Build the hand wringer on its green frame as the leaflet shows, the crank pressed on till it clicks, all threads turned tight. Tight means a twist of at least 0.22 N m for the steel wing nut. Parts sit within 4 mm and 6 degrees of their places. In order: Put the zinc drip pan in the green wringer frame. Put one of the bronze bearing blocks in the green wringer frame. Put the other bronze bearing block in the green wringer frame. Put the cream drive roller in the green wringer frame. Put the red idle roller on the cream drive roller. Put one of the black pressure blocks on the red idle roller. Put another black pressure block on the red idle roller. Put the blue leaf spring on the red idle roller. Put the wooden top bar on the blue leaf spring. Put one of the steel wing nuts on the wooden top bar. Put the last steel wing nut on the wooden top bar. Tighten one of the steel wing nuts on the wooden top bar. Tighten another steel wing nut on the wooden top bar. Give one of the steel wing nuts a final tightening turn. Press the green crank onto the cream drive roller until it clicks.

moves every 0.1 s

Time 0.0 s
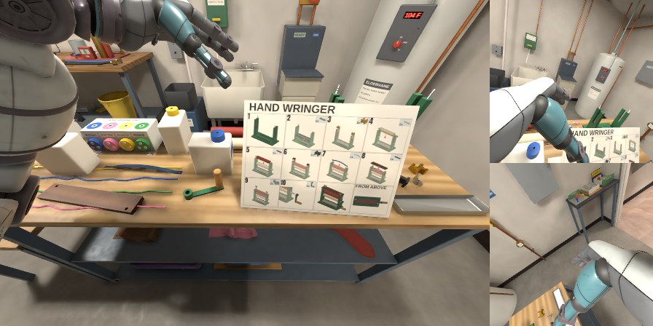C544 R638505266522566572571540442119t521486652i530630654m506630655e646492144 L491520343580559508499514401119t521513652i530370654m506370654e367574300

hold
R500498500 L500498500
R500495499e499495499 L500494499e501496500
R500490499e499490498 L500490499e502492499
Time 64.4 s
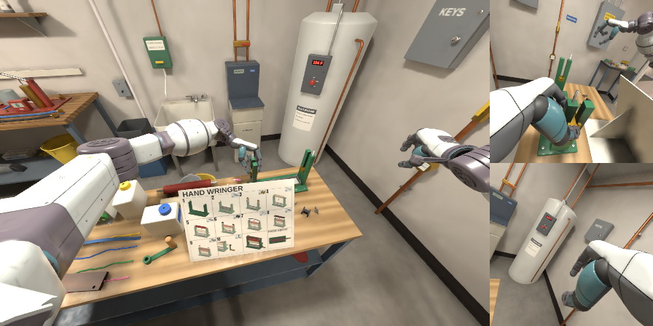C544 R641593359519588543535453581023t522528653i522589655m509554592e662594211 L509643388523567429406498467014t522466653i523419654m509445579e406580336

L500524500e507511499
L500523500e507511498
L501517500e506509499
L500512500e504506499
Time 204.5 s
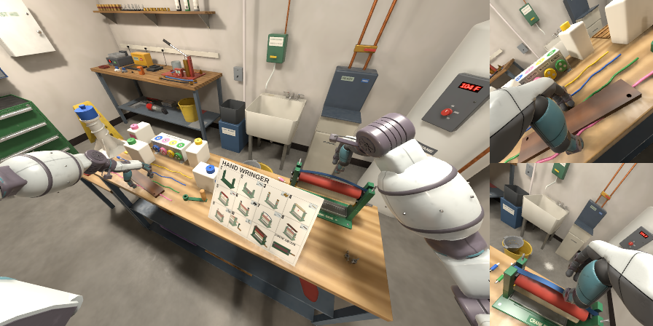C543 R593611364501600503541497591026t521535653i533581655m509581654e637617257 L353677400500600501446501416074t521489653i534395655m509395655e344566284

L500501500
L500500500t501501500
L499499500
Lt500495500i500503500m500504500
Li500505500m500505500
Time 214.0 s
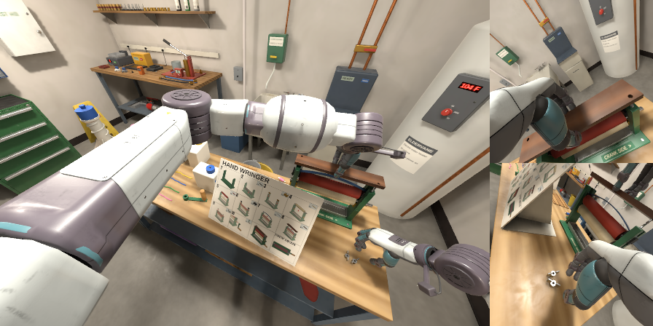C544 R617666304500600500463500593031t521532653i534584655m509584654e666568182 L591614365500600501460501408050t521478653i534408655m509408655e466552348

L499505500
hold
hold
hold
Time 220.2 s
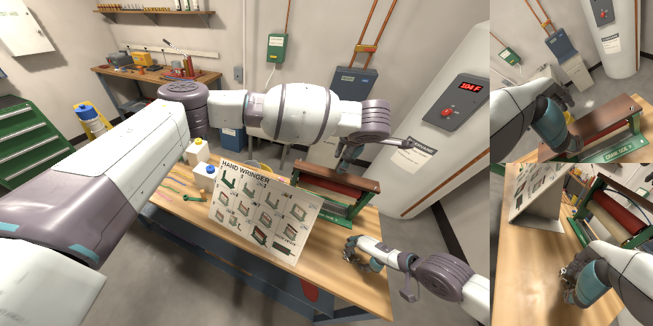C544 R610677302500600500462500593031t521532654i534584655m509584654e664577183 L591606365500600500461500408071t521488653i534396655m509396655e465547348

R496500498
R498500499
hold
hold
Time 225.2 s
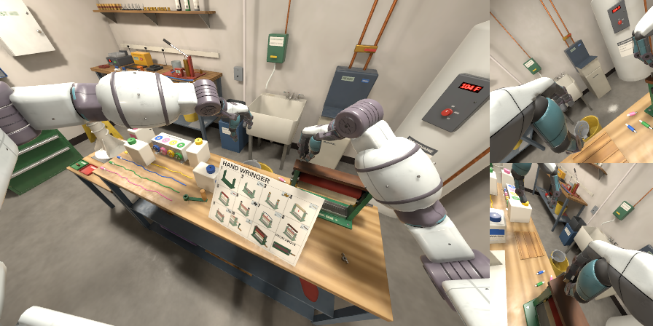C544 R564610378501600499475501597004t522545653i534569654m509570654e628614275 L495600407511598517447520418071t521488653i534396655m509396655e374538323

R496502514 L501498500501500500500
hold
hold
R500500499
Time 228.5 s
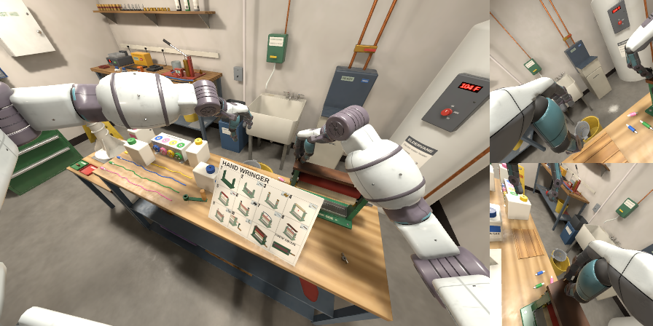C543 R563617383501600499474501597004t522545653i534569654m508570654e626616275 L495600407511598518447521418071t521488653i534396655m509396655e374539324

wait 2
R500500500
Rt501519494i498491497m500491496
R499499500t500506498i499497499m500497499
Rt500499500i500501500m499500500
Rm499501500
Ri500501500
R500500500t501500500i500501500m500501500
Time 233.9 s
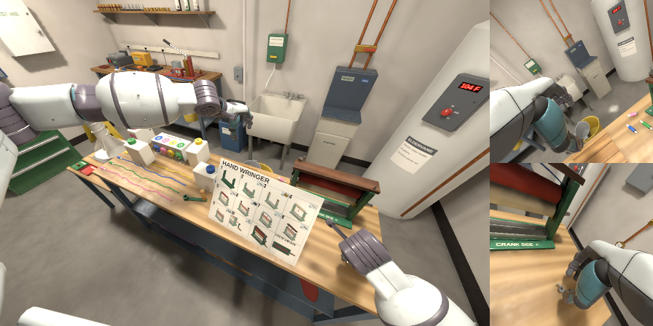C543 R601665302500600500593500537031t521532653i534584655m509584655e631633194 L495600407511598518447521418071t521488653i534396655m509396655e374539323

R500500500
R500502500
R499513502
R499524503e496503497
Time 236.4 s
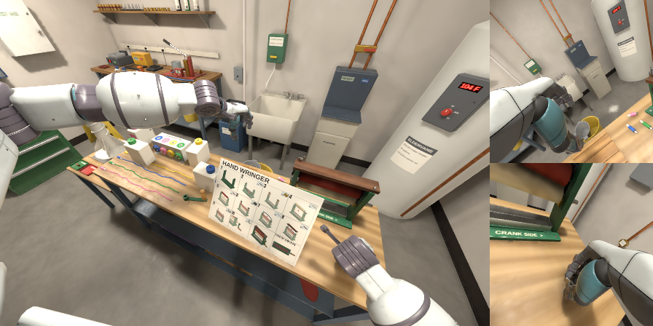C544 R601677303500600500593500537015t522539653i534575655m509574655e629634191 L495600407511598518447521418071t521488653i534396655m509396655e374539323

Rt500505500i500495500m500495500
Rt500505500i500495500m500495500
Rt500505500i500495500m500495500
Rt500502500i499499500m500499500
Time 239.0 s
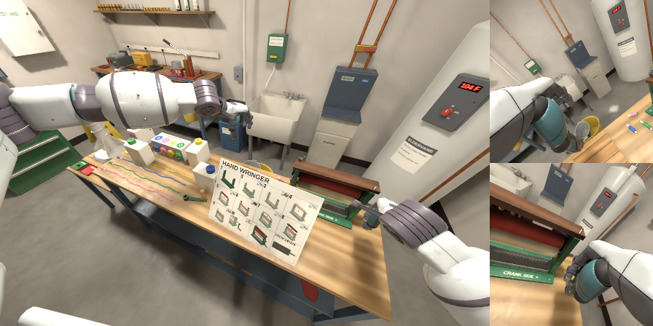C543 R615639322504600504569494572004t521545653i534570655m509568654e652610203 L495600407511598518447521418071t521488653i534396655m509396655e374539323

R510461511497482500500
R508464510498481501500
R507467510498481501500
R506472510497482501500
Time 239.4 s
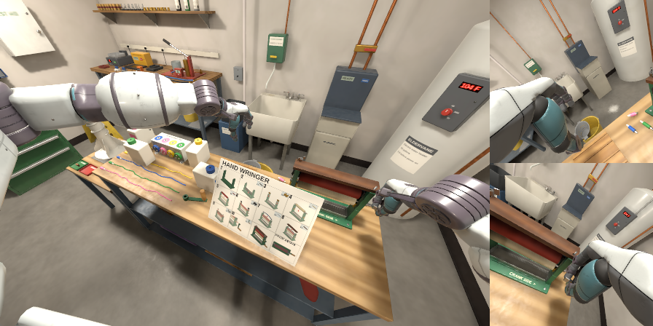C544 R618623326504600501547497588004t521545653i534570655m509568654e661595204 L495600407511598518447521418071t521488653i534396655m509396655e374539323

R505475512498482501500
R504479513499482502500
R505482514499482502500
R504485514500482502500
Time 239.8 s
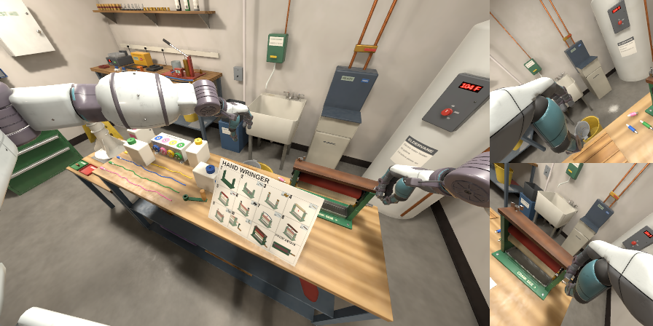C544 R620614331503600499521501598004t521545653i534570655m509568654e665586206 L495600407511598518447521418071t521488653i534396655m509396655e374539323

R504488515500482502500
R504491516500481502500
R504494516501481502500
R504498516502482502500
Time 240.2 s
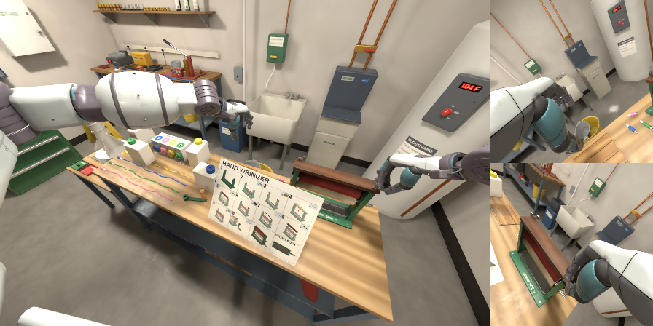C544 R622609338501600499493501600004t521545653i534570655m509568654e667582210 L495600407511598518447521418071t521488653i534396655m509396655e374539323

R503501516501483501500
R503503513501486501500
R502504510501490501500
R501503505501495501500
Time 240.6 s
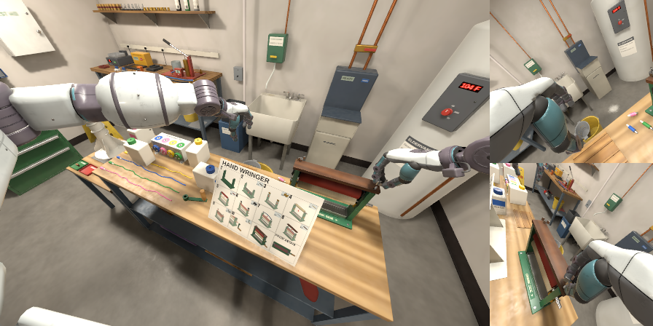C544 R623610344500600500472499596004t521545653i534570655m509568654e666585215 L495600407511598518447521418071t521488653i534396655m509396655e374539323

hold
hold
R500500500
hold
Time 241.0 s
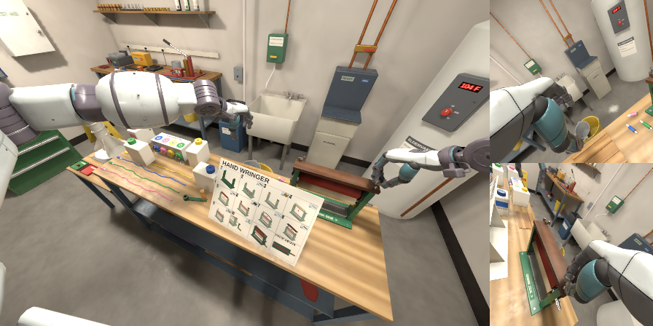C543 R623610344499600501471499596004t521545653i534570655m509568654e665585215 L495600407511598518447521418071t521488653i534396655m509396655e374539323

R501505500
R501510500500499500500
R501510500
R501506501
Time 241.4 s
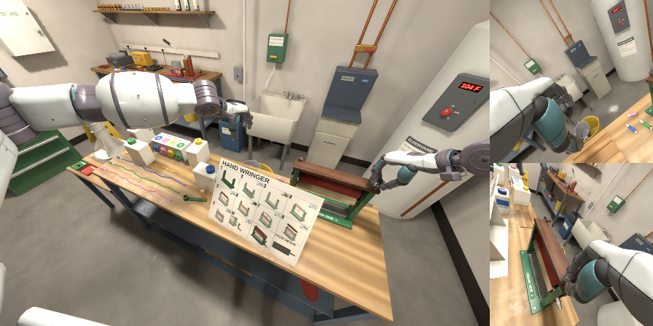C544 R623613344499600501470499595004t521545653i534570655m509568654e665586214 L495600407511598518447521418071t521488653i534396655m509396655e374539323

R501503502
R500503502
R500504501
R501506500t503523491i497486494m499491496
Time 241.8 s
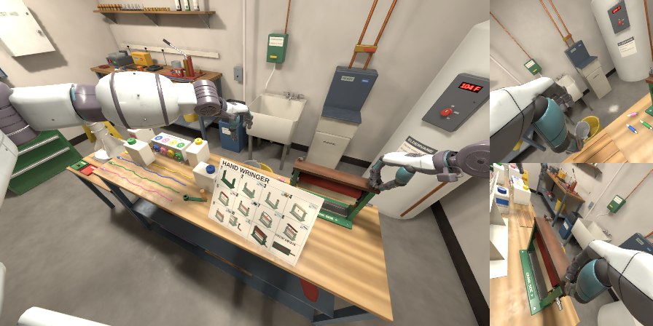C543 R623615345499600501470499595004t521545653i534570655m509568654e665587215 L495600407511598518447521418071t521488653i534396655m509396655e374539323

hold
hold
hold
R500503500
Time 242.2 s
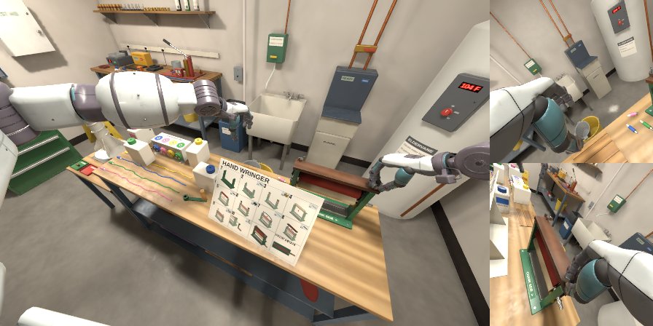C543 R623616345499600501470499595004t521545653i534570654m508569654e665587214 L495600407511598518447521418071t521488653i534396655m509396655e374539323

R500506500
R500506500
R501502500
hold
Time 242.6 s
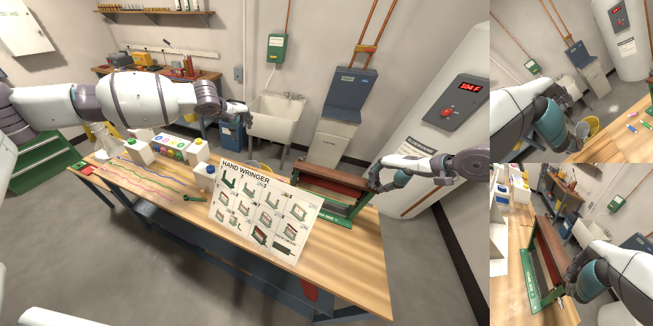C543 R623617345499600501470498595004t521545653i534570654m508568654e665588214 L495600407511598518447521418071t521488653i534396655m509396655e374539324

hold
R501501500
R501500500t502518494i497490496m500493497
Rt501506498i499496499m500498499
Rt500499500i501500500m499500500
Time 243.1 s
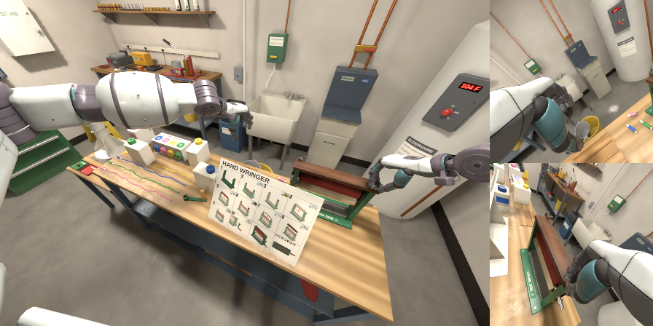C544 R623617345499600501470499595005t521544653i534571654m509569654e665587214 L495600407511598518447521418071t521488653i534396655m509396655e374539323

Ri501500500m500501500
Ri500501500
Rt500499500m500501500
Rt500497500i499503500m500503500
Rt500493500i500507500m500509500
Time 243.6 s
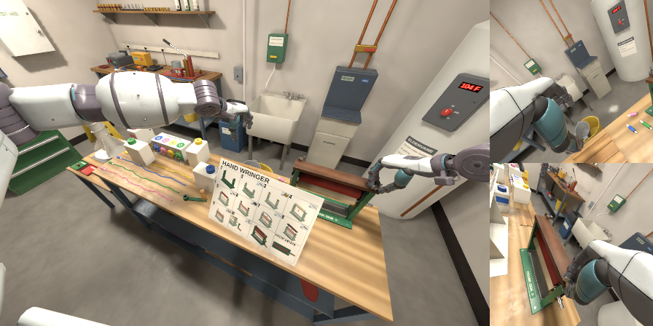C544 R623617345499600501470499595011t521541653i534573655m508572654e665587214 L495600407511598518447521418071t521488653i534396655m509396655e374539323

Rt500492500i500511499m500511500
Rt500495500i499508499m500508500
R499500500i499503500
Rm501501500
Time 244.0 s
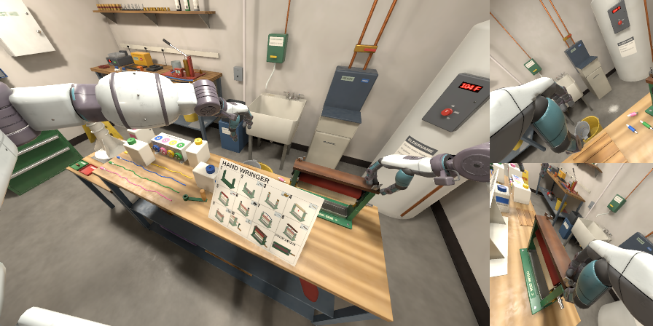C544 R623617345499600501470499595026t521535653i533582654m508581654e665587214 L495600407511598518447521418071t521488653i534396655m509396655e374539323

R500498500
R500490500
R500481500
R500478500
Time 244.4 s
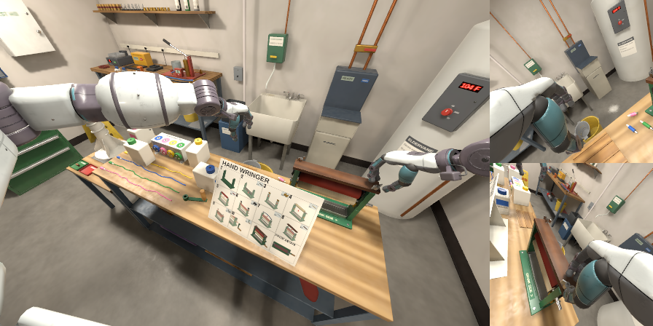C544 R623611345499600501470499595026t521534653i533581654m509582654e665586214 L495600407511598518447521418071t521488653i534396655m509396655e374539323

R500481500
R499489500
hold
hold
hold
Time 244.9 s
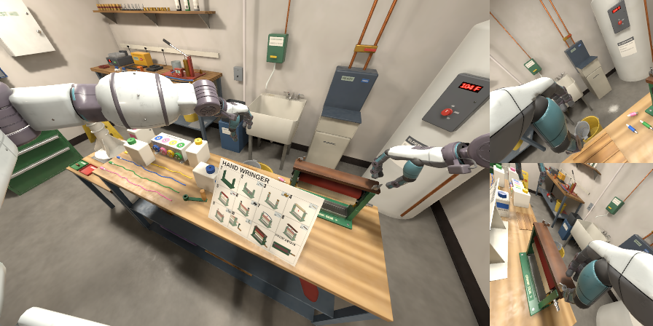C544 R623607345499600501470499595026t521534653i533581654m509582654e666584216 L495600407511598518447521418071t521488653i534396655m509396655e374539323

hold
Rt500495501i500507502m499496497
Rt500481503i497523503m498481483
Rt501469502i492537501m498472460
Rt501459498i490537497m500479448
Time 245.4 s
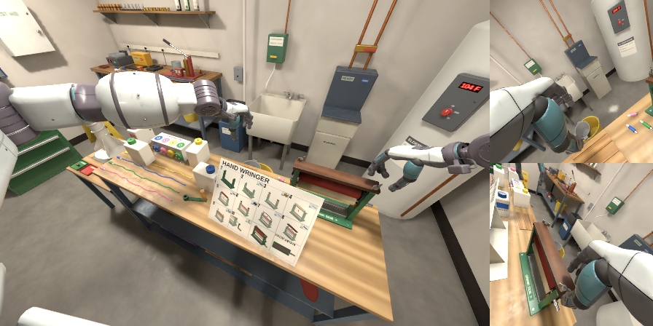C544 R623608345499600501470499595045t521517656i530604658m507561634e666584216 L495600407511598518447521418071t521488653i534396655m509396655e374539323

Rt501469496i493525495m501492463
Ri495511496m501499483
Rt500494498m501500494
Rm500501495
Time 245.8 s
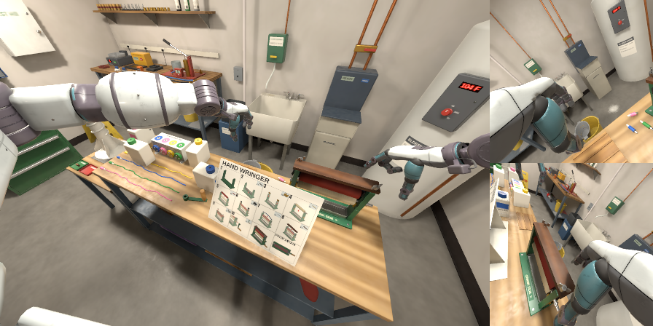C544 R623608345499600501470499595083t522487652i522629653m508553597e666584216 L495600407511598518447521418071t521488653i534396655m509396655e374539323

hold
Lt501501500i499498500m500503499
Lt500507501i496490501m499520491
Lt500517501i493481501m498537473
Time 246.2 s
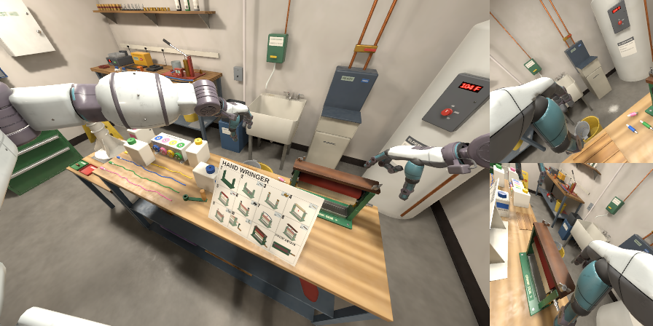C544 R623608345499600501470499595085t522486652i521629652m508554593e666584216 L495600407511598518447521418071t521490653i533393655m508403652e374539323

Lt500522499i492482499m499540453
Lt500518498i492486497m501528454
Li494493497m501512472
hold
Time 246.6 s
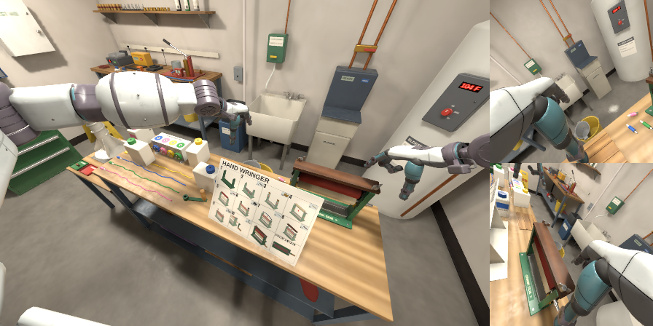C544 R623608345499600501470499595085t522486652i521629652m508554593e666584216 L495600407511598518447521418083t521513652i523373654m508445600e374539323

Li499497499m501501493
hold
R500501500500499499500t500509502i500490502 L505501498499501500500t501493501i500504501
R500503501500497499500t500513502i500486502 L517504494499504501500t500489501i499508501
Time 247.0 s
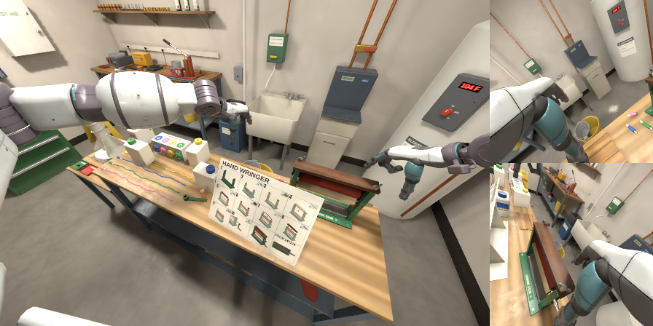C543 R623608345499600501469499595082t522488652i521627653m508554593e666584216 L496600406511598517447521418082t521512652i522372653m509446594e374539324

R500505501500496500500t500514501i500485501 L530506489500507502500t500487501i499510501e517499513
R501506501500496500500t500512500i500488500 L541508485502510501500t500489500i500509500e522500515
R501505501500495500500t500510500i500489500 L545508483505511500500t500489500i500509500e523506515
R500505501500495500500t499510500i500489496 L544509482509511499500t500489500i500510500e519514513
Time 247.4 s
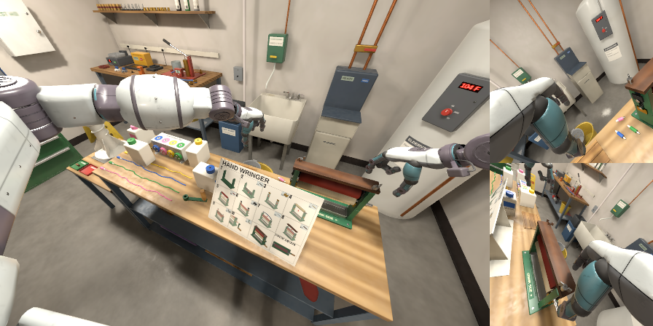C544 R623610345500600501463499593056t522505653i521608654m508554593e665585217 L512603401512597519436522427060t522496653i521386654m509446593e383540330

R499507500499496500500t500510496i501489490 L543511481510511497500t500491498i500510500e518519512
R499504501499496499500t501511489i502490485 L544509482508511497500t501490491i501511494e521517512
R500503501500495499500t502510484i503492485 L544507484503510500500t502489484i501511489e528505514
R500506501500495500500t502508485i502492491 L542509485496510504500t502490483i502510484e537488518
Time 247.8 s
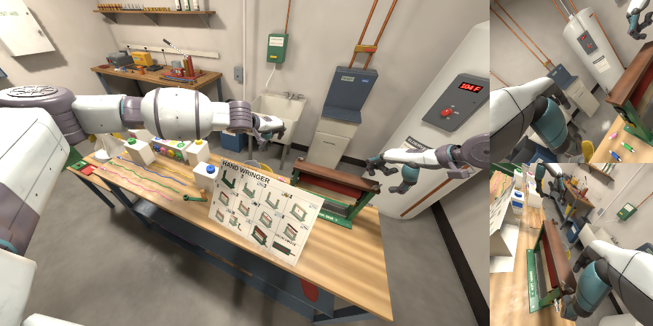C544 R623612346501600500457500590034t523520643i524593639m508554593e665586218 L532607394517595527425530441038t523482645i522401649m509446593e394545336

R501506500t501507490i502491496 L540508487491509507500t501494488i502509486
R501503500500499500500t500508495i501490499 L537506490488508509500t500494495i502509492
Rt500509498i501495500 L536506490488509510500t500492498i501509497
Rt500508499i500495500 L537506488489509509500t501490500i501505500
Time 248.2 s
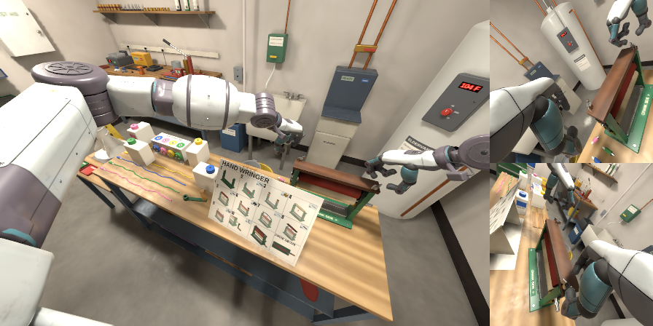C544 R623613346501600500454501589019t524529633i526583635m508554593e664587218 L548611388508599510415512448023t524473633i525413635m509446593e413535344

Rt500504500 L536507488491508507500t501493500i501505500e546491511
Rt500501500i500498500 L530506489495507505500t500499500i500505500
Rt500501500 L521504492498505503500t500501500
Rt500503500 Lt500499500i500502500
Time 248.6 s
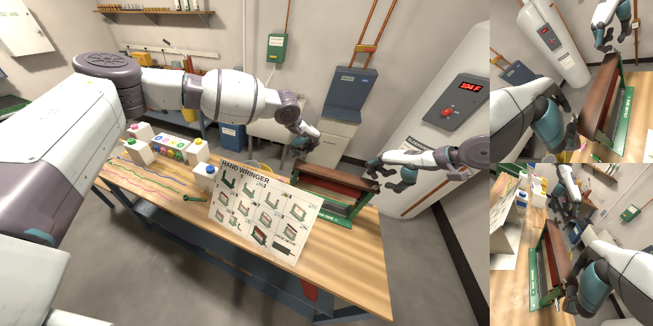C544 R623614345501600500454501589013t524534633i526580635m508554593e664587218 L560613383500600500410500457014t524467633i526419635m509446593e429534347

Rt500501499i500497499m500500499 L501500500t500497500
Rt501500500i500499500m501500500 Lt500500499i500502499m500500499
Rt501500500 Lt500498499i501504499m500500497
Rt500501500i500501500m500500501 L500500500t500498500i500499500m500499500
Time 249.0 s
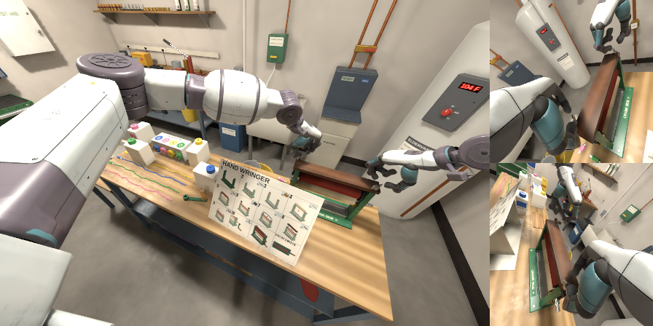C544 R623613345501600500454500589011t525535633i526579635m509554593e665587218 L561613384500600500410500457011t524466633i526421635m509446592e430534348

Ri500501500 Lt500498500i500501500m500499500
R501501500 L500499500i500498501m500500502
R501501500
L500499500
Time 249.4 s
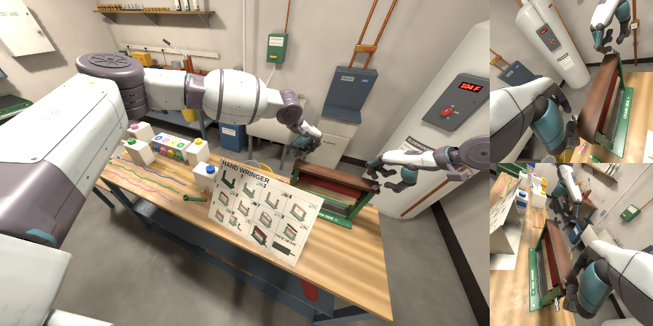C544 R623614346501600500454500589011t524536633i526580635m508554593e665587218 L561613383500600500410500457010t524464633i526421635m509446593e429534348

hold
hold
hold
L500500499499501500500e497512500
Le495527501
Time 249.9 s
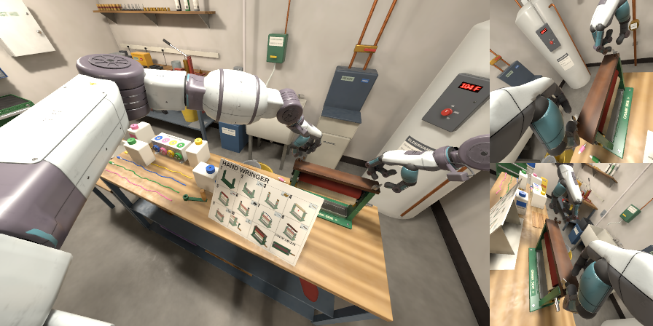C543 R623614346501600500454500589011t524536633i526580635m508554593e665587218 L561613383500600500409500458010t524464633i526420635m509446593e429536348

Le494534500
L500500501e495535499
Le497533498
Le498535498
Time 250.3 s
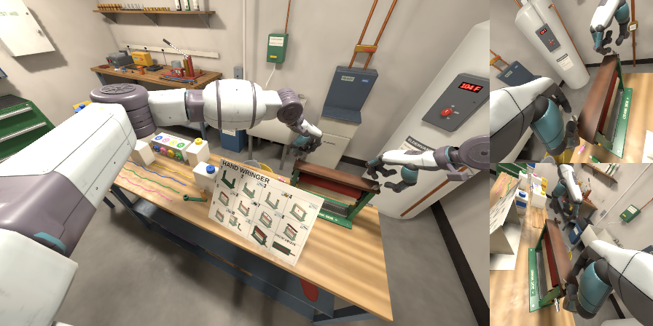C544 R623614346501600500454500589011t524536633i526580635m508554593e665587218 L561613383500600499409500458010t524464633i526420635m509446593e427550347

Le499535497
Le501534496
Le503533495
Le504534494
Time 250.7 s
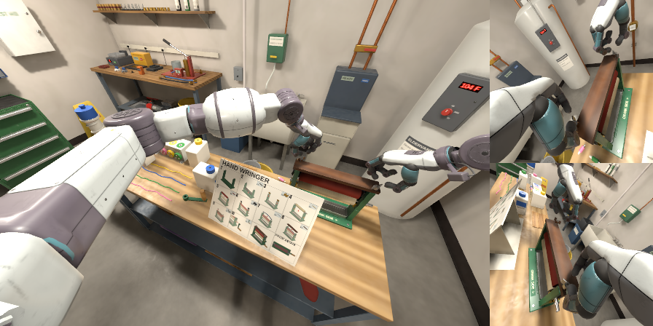C544 R623614345501600500454500589011t524536633i526580635m508554593e665587218 L561613383500600499409500458010t524464633i526420635m509446593e428565346

L500500500e505534493
Le507533492
Le508532492
hold
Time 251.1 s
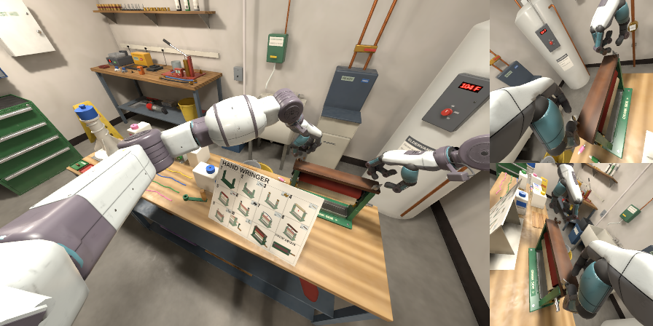C544 R623614345501600500454500589011t524536633i526580635m508554593e665587218 L561613383500600499409500458010t524464633i526420635m509446593e431580342

Le502509497
L500498501
hold
hold
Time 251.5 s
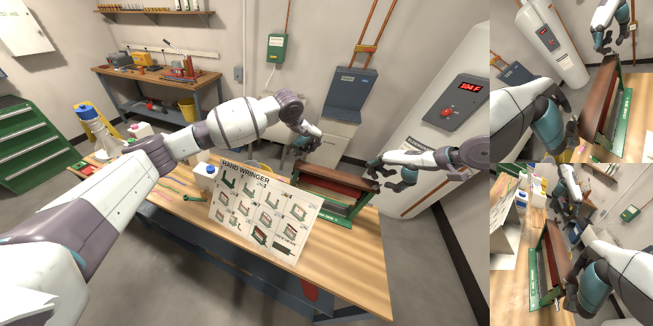C543 R623614346501600500454500589011t524536633i526580635m508554593e665587218 L561613383499600499409499458010t524464633i526420635m509446593e432582342

R500501500 L500500500500499499500
R500508500 L500500500500495499500
R499515500500500501500 L500501500500490500500
R498517499 L500501500500486500500
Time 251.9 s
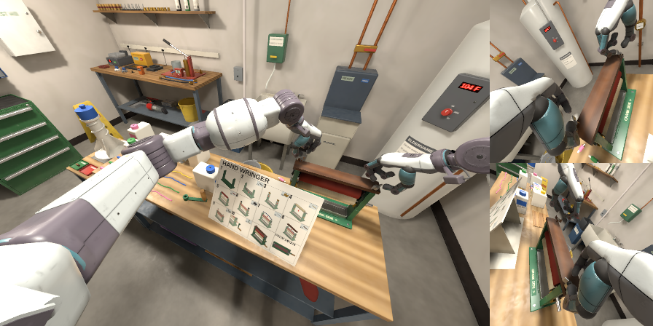C544 R623617345500600500454500589011t524536633i526580635m508554593e664588217 L561613383500600499413500451010t524464633i526420635m509446593e432582342

R499515499500502501500e496509496 L500500500501484500500
R499510500500517500500e495513493 L500501499501485500500
R500503500500534500500e495512492 L500501499500486500500
R499500499500542499500 L499501499500486500500
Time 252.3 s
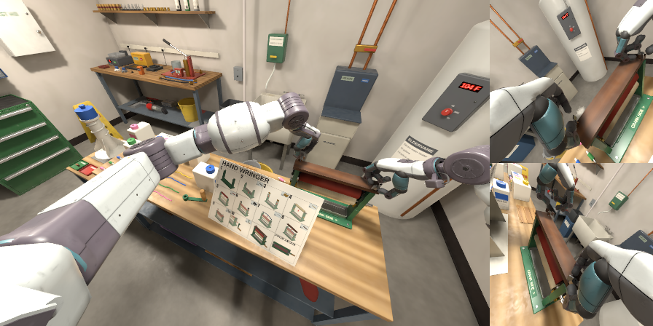C544 R623622345499600499478501598011t524536633i526580635m508554593e662593214 L561614383501600499426500433010t524464633i526420635m509446593e432584341

R500498500500545499500e490520507 L499499500501486500500
R500500501500547499500 L500501500500486501500
R500500501500550499500 L500502500500485501500
R500499501500551499500 L500501501500484500500
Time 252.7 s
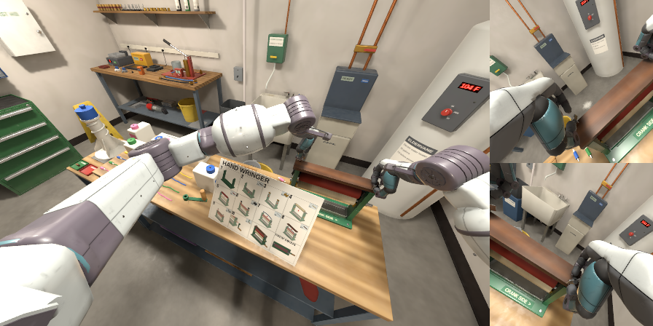C543 R623622345498600500546501589011t524536633i526580635m508554593e656604221 L561613383501600500443500418010t524464633i526420635m509446593e435585341

R499499501499539498500 L500502500500488500500e507500501
R498499501499525498500 L500501500500492500500
R499499501499519499500 L500499500501494500500
R500499500499517499500t501501500 L500500499500495501500
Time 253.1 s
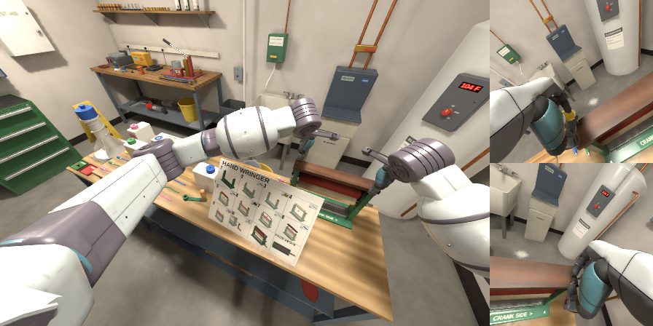C544 R623621345499600501580501560011t523535633i526580635m508554593e649613234 L561614383501600500456501410010t524464633i526420635m509446593e438585341

R500500500499517499500e493502519 L500501500500495501500
R498499503499516499500e511477518 L500501501500495500500
R500499502499513499500t502502500e524459513 L500501500500493500500
R502500500499508499500e518470506 L499502500500488500500
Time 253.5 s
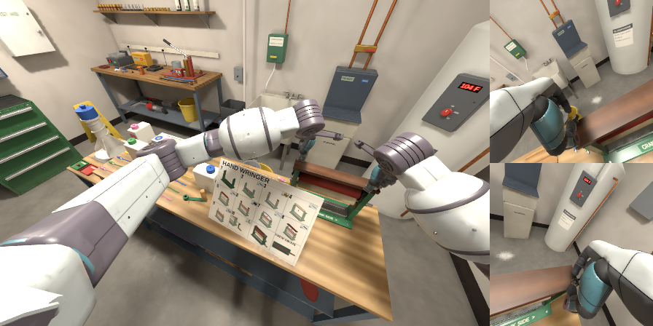C544 R622621346500600500591500540011t524535633i526580635m508554593e652606240 L561614383501600500464500407010t524464633i526420635m509446593e440586341

R502500499 L500503499500485500500
L501505499500486500500
L501510500500490501500
L500517501
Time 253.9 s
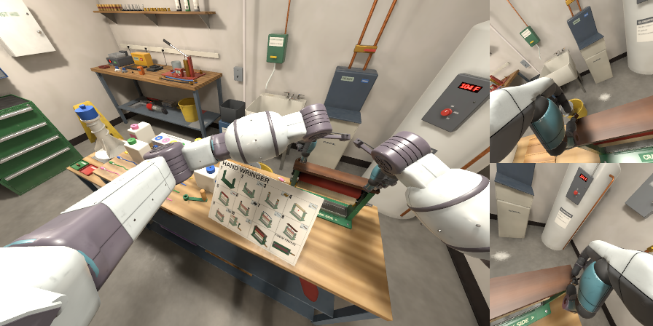C543 R623622346500600500593500538011t525536633i526580635m508554593e653603241 L560617383501600500483500402010t524464633i526420635m509446593e444588341

L500517501501508501500
Rt500503500 L500511500501529500500e473498500
L500502500500544500500e464490502
L498499500500548499500e465484503
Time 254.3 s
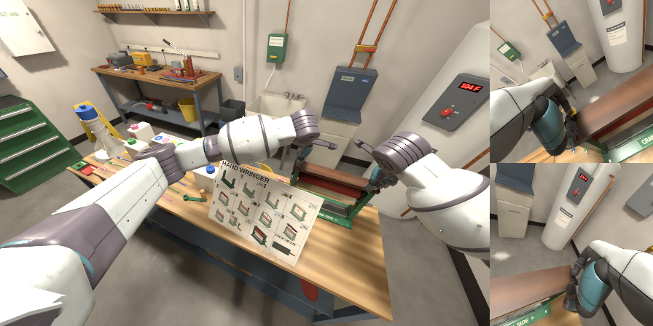C543 R623621345500600500592500538010t524536634i526580635m508554593e653603241 L560622383499600501449500414010t524464633i526419636m509446593e436587340

Rt500502499 L500499500500547499500e470465508
Rt500502499 L501499500500542499500i500501499e478450512
L501498500499537499500e487449511
L500499499498535499500e496464508
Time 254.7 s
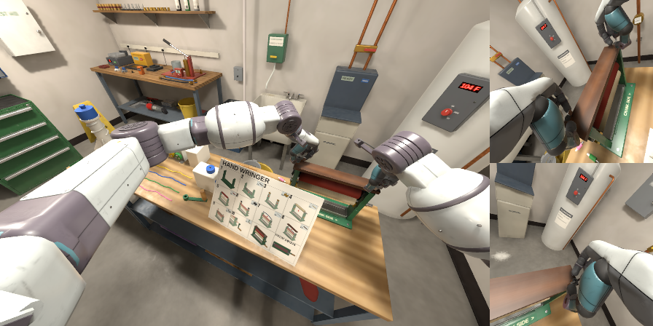C544 R623621345500600500592500538010t524537634i526580635m508554593e654603241 L561622383499600501408499461011t524464633i526419635m509446593e428570345

L499498501499534499500i500501499
L500499501499534499500e512502502
L500499500499536499500i500502499
Rt501501499 L501498500499538499500
